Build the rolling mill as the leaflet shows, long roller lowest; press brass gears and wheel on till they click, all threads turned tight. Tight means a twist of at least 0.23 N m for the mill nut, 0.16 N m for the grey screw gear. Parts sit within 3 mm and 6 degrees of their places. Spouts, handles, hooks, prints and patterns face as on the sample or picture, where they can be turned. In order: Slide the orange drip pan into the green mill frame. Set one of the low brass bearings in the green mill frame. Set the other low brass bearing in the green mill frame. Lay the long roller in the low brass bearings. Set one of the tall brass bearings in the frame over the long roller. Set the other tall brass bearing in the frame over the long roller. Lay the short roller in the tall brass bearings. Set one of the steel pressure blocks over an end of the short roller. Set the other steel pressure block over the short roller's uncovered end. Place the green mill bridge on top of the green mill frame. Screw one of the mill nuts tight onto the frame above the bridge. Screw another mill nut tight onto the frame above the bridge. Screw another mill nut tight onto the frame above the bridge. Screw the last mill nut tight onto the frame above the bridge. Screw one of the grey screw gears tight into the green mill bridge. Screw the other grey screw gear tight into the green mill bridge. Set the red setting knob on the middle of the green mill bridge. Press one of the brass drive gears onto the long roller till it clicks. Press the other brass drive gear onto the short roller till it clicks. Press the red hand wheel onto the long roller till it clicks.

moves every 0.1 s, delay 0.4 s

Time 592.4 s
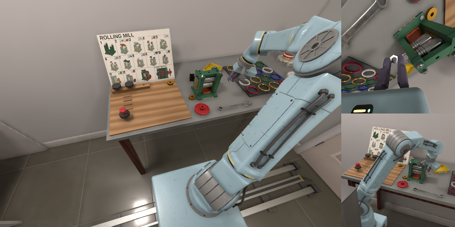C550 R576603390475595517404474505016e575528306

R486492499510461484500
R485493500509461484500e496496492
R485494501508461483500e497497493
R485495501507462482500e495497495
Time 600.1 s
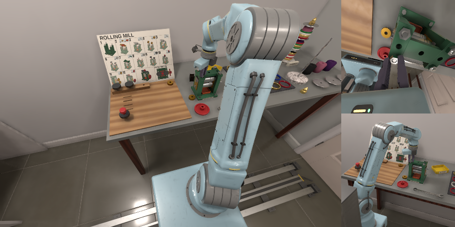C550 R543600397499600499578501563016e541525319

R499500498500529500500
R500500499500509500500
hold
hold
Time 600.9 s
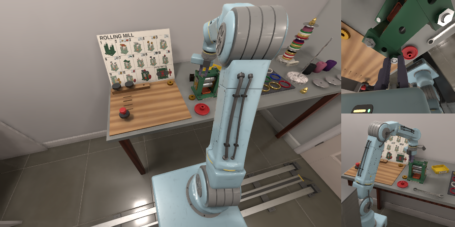C550 R544600395500600499594500465016e536525318

R501500501500489500500
R503500502500468500500
R503500504500453500500
R502500505500448500500e512503504
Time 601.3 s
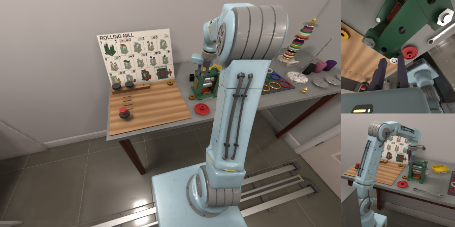C550 R544600395500600499594500465025e536525318

R499501505500446500500e513503505
R498501505500447500500
R496500505500447500500
R496500504500447500500
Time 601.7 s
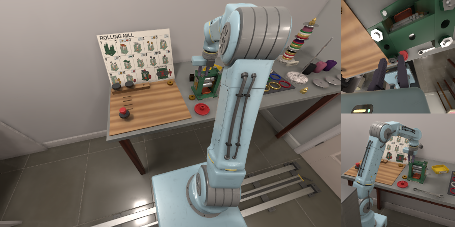C550 R545600396500600499599500516025e538525318

R495500502500446500500
R494500501500446501500
R494500500500447500500
R495501499500447500500e510502501
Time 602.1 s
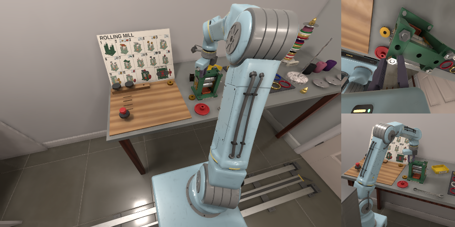C550 R544600399500600499557501582025e542526320

R495501498499446500500e511502500
R496500497500447500500e510501499
R495500496500447500500
R497500495500447500500
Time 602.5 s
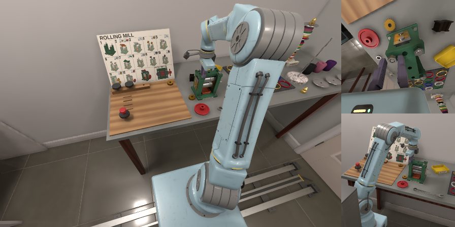C550 R541600399500600499478500598025e545526320

R498500495500447500500
R499499494500446501500
R500500495500448501500
R501500495500448500500e513501497
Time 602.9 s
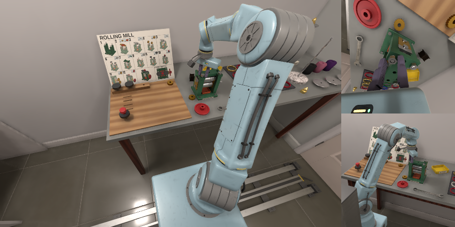C550 R539600397500600499414501551025e549527320

R502500495500449500500
R504500495500449500500
R504500496500450500500
R504500497500449501500
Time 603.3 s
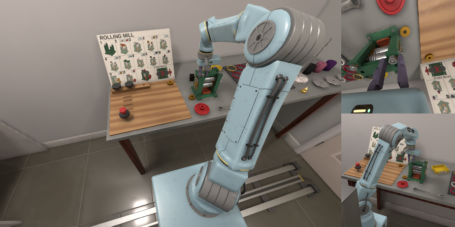C550 R539600395499600499404499473025e553527318

R505501498500449501500
R506500499500448500500e517505500
R505500500500449500500
R506500502500449501500
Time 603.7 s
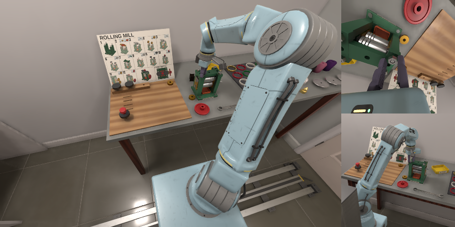C550 R540600393500600499450499413025e558527317

R505500502500448501500
R505500503500449501500
R503500504500449500500e516510506
R502500504500453500500e522515509
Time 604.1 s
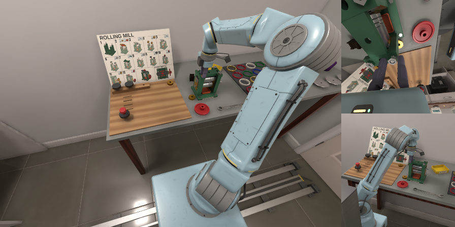C550 R543600393500600499526499403025e565529317

R500500504500471500500e517512508
R498501503500490500475
R497500501500498500500
R499500500
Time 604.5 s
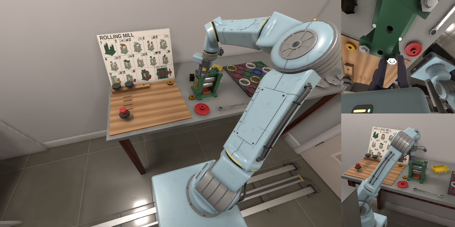C550 R544600394500600499586499449025e571533319

hold
hold
hold
R500500500500504500500
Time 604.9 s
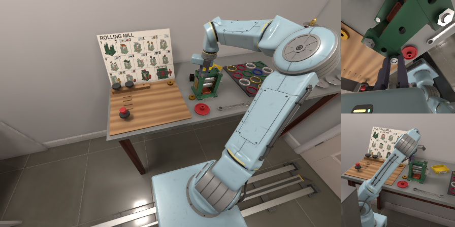C550 R544600395500600499594500465017e575536321

R500500498500522500500
R499500497500541500500
R498500497500549500500
R498500498500551500500e488493496
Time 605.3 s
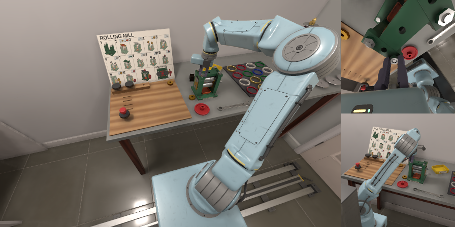C550 R544600395500600499593500464016e575536321

R497500498500552499500
R497500499500551499500
R497500500500551500500
R497500500500551499500e488495499
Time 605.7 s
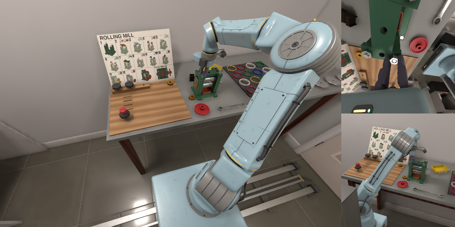C550 R543600394499600499556499417016e571533320

R497500501499552499500
R497500502500550500500
R498500503500550499500
R498500503499552499500
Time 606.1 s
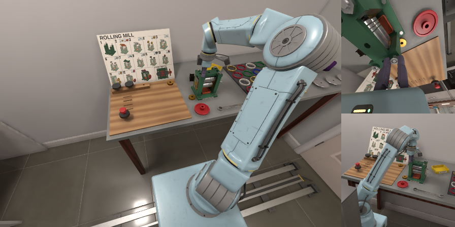C550 R542600394499600499481499402016e565530318

R499500504500553499500
R499500504500553500500e491499502
R500500504500553500500e492500502
R501500504500553499500e490499502
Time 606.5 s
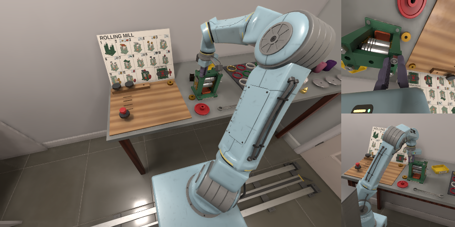C550 R540600395500600499418499443016e560528318

R502500504500553499500e490499502
R503500503500553499500e491499502
R503500503500553500500
R504500502499554500500
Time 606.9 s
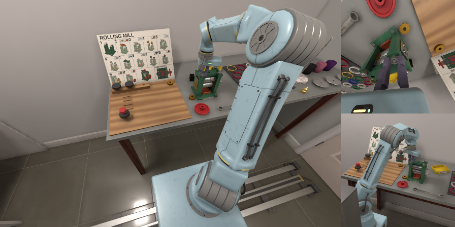C550 R540600396499600499402500521016e555527319

R504500502499553499500
R504500501500553499500
R505500500500554499500
R504500499500554500500
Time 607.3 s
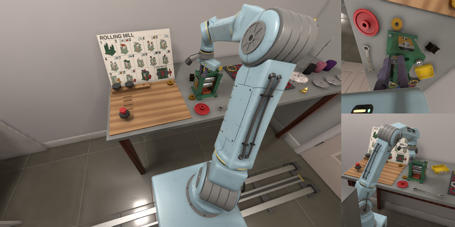C550 R541600398499600499448500586016e550527320

R504500499500553500500e494499499
R504500498499553500500e495499499
R503500497500554500500e493498498
R503500497500553499500
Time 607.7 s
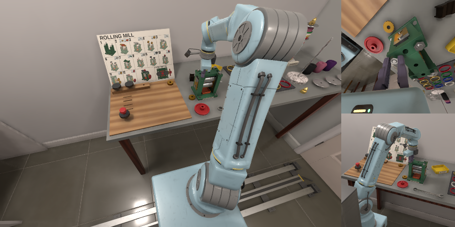C550 R542600398500600499527501596016e546526320

R502500496499551499500
R501500497500540500500
R501500498500529500500
R500500498500523500500
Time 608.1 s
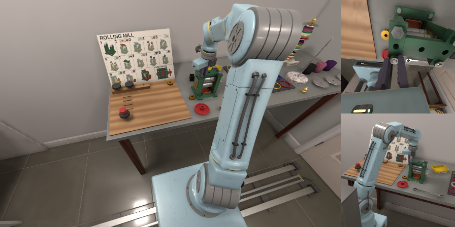C550 R544600397499600499589501546016e543526319

R500500498500521500500
R500500498500521500500
R500500499500517500500e492500500
R500500499500509500500
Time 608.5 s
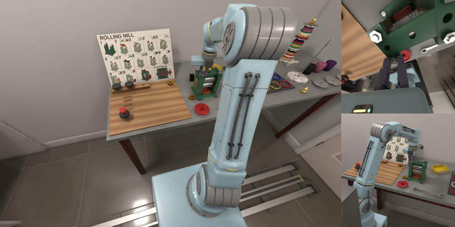C550 R544600396499600499600500492016e539525318

hold
hold
R500500500500499500510
R500500500500499500509
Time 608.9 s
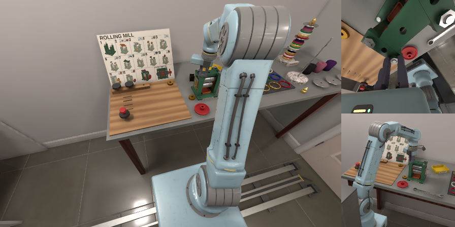C550 R544600395500600499594500465016e537525318

hold
hold
R500500500500499500500
R502500501500483500500
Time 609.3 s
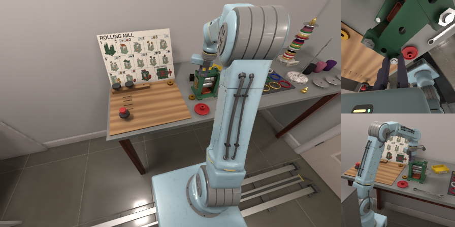C550 R544600395499600499593500464023e536525318

R504500503500462500500
R503500504500451500500
R500500505500447500500
R498500506500446500500
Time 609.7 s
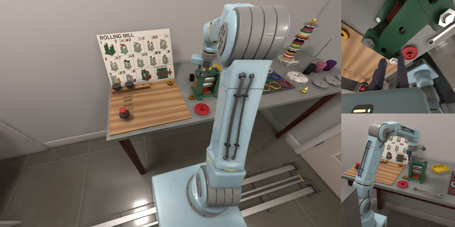C550 R544600395500600499595500468025e536525318

R497500505500447500500
R496500504500446500500
R496500503500446500500e511502503
R495500503500446500500e512502503
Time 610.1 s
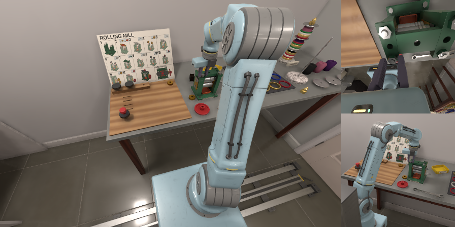C550 R545600397500600499591501540025e539525319

R495500501500446500500
R493500500500446500500
R494500499500447500500
R495500498499447500500
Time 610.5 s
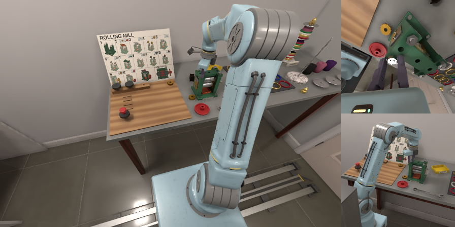C550 R543600399500600499533501594025e543526320

R496501496499447500500
R496500495500446501500e511500497
R497500495500447501500e512500496
R498500495500446500500e510500497
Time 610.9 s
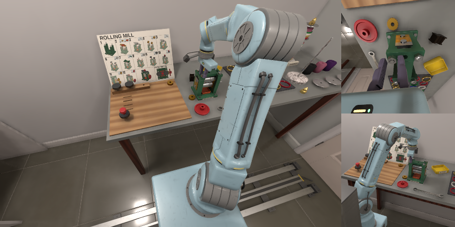C550 R540600399500600499454501589025e546527321

R499500495500447500500e510500496
R501499494500448500500
R502500494500449500500
R502500495500449501500
